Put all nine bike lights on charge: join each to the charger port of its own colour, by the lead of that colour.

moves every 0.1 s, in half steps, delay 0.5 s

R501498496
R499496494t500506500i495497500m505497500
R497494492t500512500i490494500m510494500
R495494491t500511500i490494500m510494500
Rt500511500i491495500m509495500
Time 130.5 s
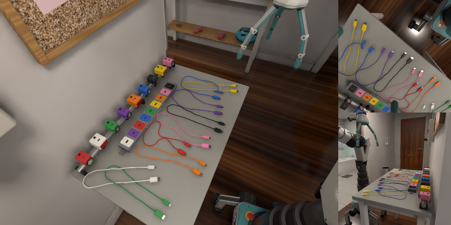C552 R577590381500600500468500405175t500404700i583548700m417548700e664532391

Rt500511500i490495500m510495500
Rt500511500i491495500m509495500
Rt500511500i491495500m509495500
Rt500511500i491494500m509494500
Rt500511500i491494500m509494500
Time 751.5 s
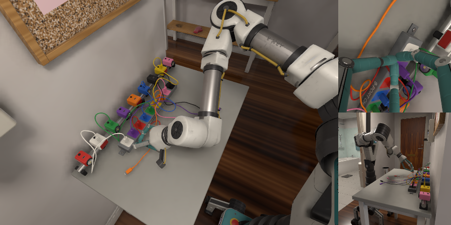C552 R466657337441574532435433536002t500496698i508504699m492504699e544569391

R497482482463524509500t500501500i499499500e533518519
R498484484463524507500m501499500e533518517
R496486484463524507500e531520516
R496486484462524505500e531520516
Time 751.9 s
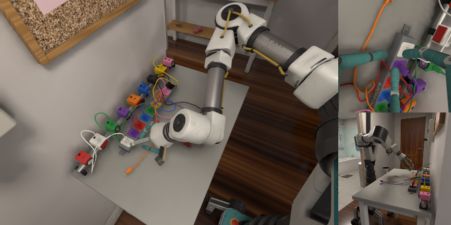C552 R467653335441576526442437552029t500479699i518511699m482511700e548573394

R496488484462526505500e531520518
R494488485462526505500e528520514
R494490485462526504500
R494490485462526504500
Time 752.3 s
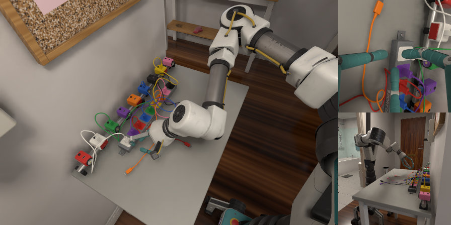C552 R467651332441579517454449572027t500480699i517510699m483510700e552576396

R494490485462524502500
R494492485462524502500
R492492487462524502500
R492492485462526500500
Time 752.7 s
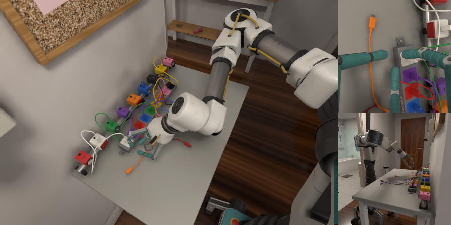C552 R466649329440580509467466588026t500480699i517510699m483510700e556579398

R492494487462526500500e524514509
R492494487461526498500e521520505
R492496485461524498500e523532505
R490496485461524496500e523550503
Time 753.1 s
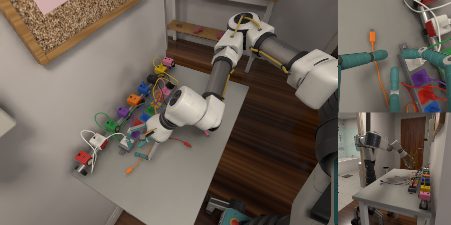C552 R464648326440580499481487597026t500480699i517510699m483510700e560582400

R490496487463524495500e522558501
R488496488463524495500e522564497
R488498486463524493500e521576493
R488498486463524493500e519598481
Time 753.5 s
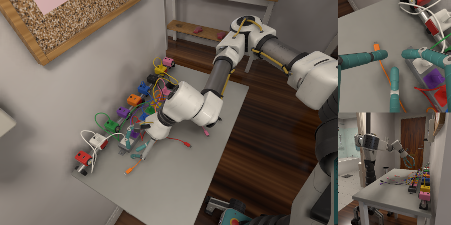C552 R463647323440580489499513599026t500480699i517510699m483510700e564587401

R488500486462524491500e518624469
R486502488462526491500e516638455
R486504488462526491500e514642441
R484506490462524491500e510638430
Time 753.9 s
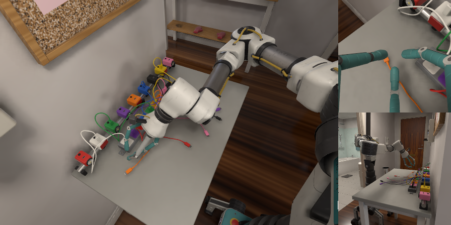C552 R461647321441578480511532594026t500480699i517510699m483510700e566594401

R485506492462524489500e506634418
R483510494464524489500e503626409
R481512495464524487500e498614401
R481514497466522487500e495600400
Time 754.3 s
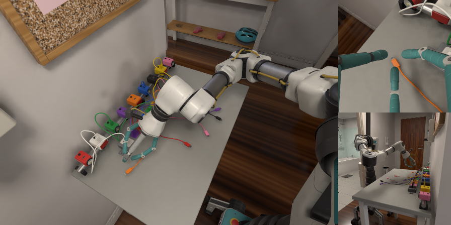C552 R459647318442576471527551582026t500480699i517510699m483510700e568613396

R482516499468520488500e494584406
R484518502474516490500e498560428
R486518504481512493500e499538452
Re500518476
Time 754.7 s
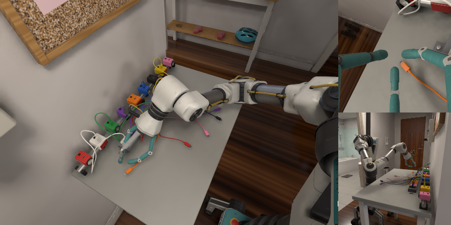C552 R456648316442573462541565564026t500480699i517510699m483510700e569636383

R498500502500500500500
hold
hold
hold
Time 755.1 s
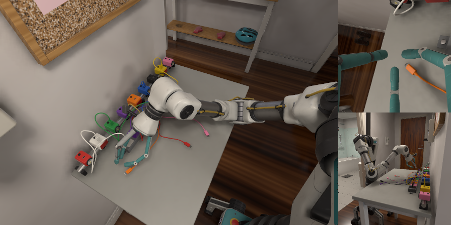C552 R453650317442569456552572546026t500480699i517510699m483510700e568652366

hold
hold
R500486500e497504476
R500470500e491500453
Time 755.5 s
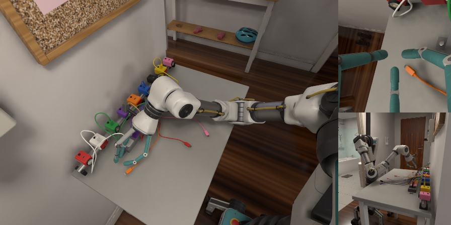C552 R452650317443569456552572546026t500480699i517510699m483510700e568652367

R501458494e486496431
R500500500
hold
hold
hold
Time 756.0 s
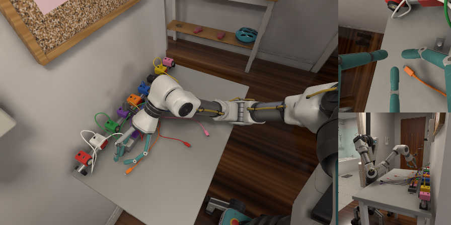C552 R453649318442569456552572546026t500480699i517510699m483510700e568652366

hold
R500498498
R499496496502498502500
R496492488505494503500
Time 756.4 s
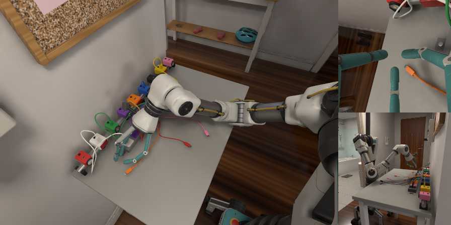C552 R452649318443569456552572546026t500480699i517510699m483510700e567652365

R495482479511486508500e488482516
R491474467516476512500e480470527
R490466459523468517500e474456540
R491464451527460520500e468444545
R494464444534452523500e465432552
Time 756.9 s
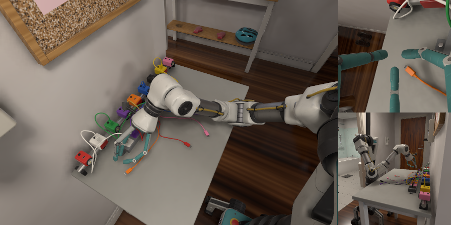C552 R452649318443569456551572546026t500480699i517510699m483510700e567652365

R498466442538446525500e462418556
R502470445542442524500e462408560
R506478455544440524500e467398561
R511486464546440524500e472390561
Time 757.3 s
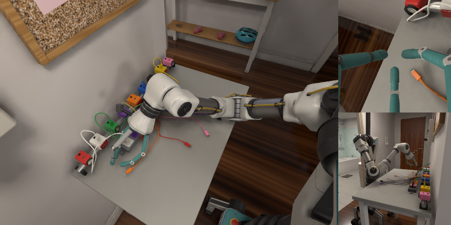C552 R451644313444569455538570560026t500480699i517510699m483510700e564648368

R515494478546442522500e480386559
R519500491545444518500e486384555
R521506505543446516500e493384550
R521508517540450512500e503386546
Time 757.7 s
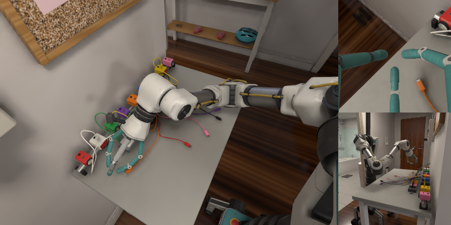C552 R451639303448572454506557582026t500480699i517510699m483510700e557635377

R520510527536454511500e508392539
R519508534531460508500e513400532
R518508538527466506500e516412528
R516506538523474505500e517424522
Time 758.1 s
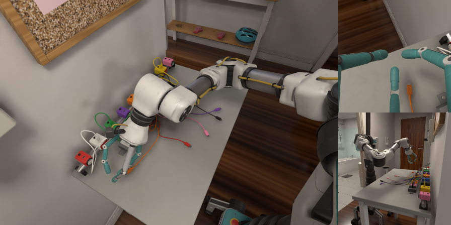C552 R453639300454578457470532590026t500480699i517510699m483510700e552616387

R513504534521478505500e517440518
R510502527515484504500e514454510
R509500519510490503500e511468506
R505500509506494499500
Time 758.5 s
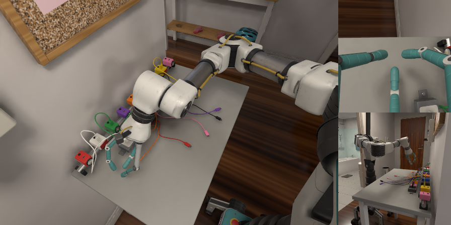C552 R457641306459583463445510583026t500480699i517510699m483510700e552597394

hold
hold
hold
hold
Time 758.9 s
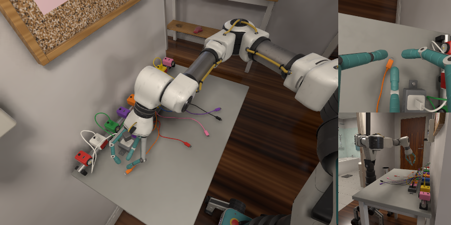C552 R459642312461586467435500576026t500480699i517510699m483510700e555586397

R495506497505500495500i499499500m502499499
R489516496510500488500t500506498i492495497m509495497
R483526492516500482500t500501500i499499500m501499500
R481532493521500477500t500503500i495497499m505497499
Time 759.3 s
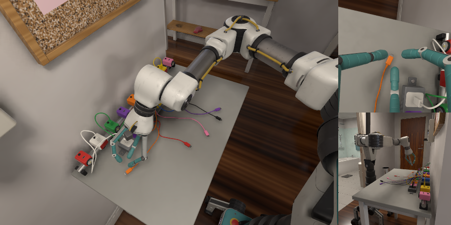C552 R460643313462587468434499575026t500480699i517510699m483510700e555583397

R481534493524500472500t500510497i487493495m513492495
R483536492526500470500t500499501i502501501m497502501
R485540492528500468500t500495502
R487542492528500468500
R489544494526500470500e425488432
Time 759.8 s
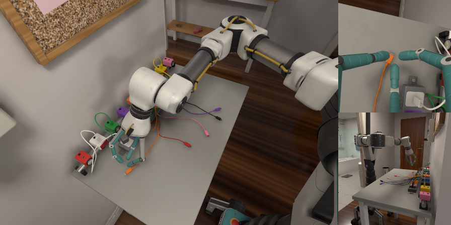C552 R458646313468591473434499575018t500483698i513507698m488507699e547581393

R491546493523500474500
R495548497516500484500
R498544498
R500538500
